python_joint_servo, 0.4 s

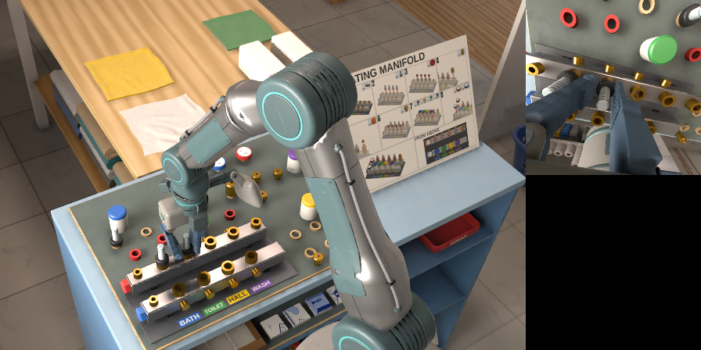R joints -15 25 120 0 35 -162, 469 121 80, 0 -1 -100, -4 -100 1, 25. Torso joints 214. Base. Camera -330 502 1172, 59 -40 -70, -52 -85 5
arm.servo_j([-0.270, 0.428, 2.097, -0.008, 0.620, -2.825])
arm.gripper.move(0.025)
torso.move(0.214)
base.move(0.000, 0.000, 0.000)

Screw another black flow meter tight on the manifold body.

arm.servo_j([-0.267, 0.423, 2.103, 0.007, 0.617, -2.643])
arm.gripper.move(0.018)
